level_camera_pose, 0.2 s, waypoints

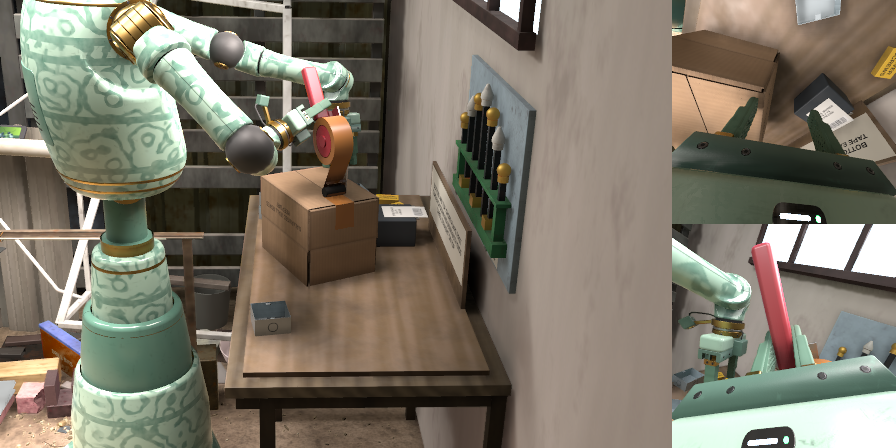R -21 495 1921, 71 -32 63, 39 -57 -73, 22. L 24 675 2063, 8 98 -19, 88 2 48, 70. Base. Camera 1693, 1 38 92, 100 -2 0
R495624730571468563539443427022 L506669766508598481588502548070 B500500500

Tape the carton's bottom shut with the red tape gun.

R493626735570469564537439430000 L506672766510598482587500548070
